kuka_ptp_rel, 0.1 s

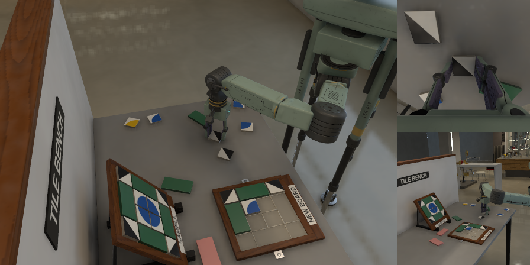R joints -19 105 86 115 75 87 -109, 560 -280 22, 0 0 -100, 21 -98 0, 47. Torso joints 614. Base. Camera 1327 211 885, -58 -44 -69, -60 80 0

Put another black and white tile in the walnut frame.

PTP_REL {A1 -0.03, A2 0.17, A3 -0.26, A4 -0.07, A5 -0.27, A6 0.17, A7 0.05}
GRIP(41.4)
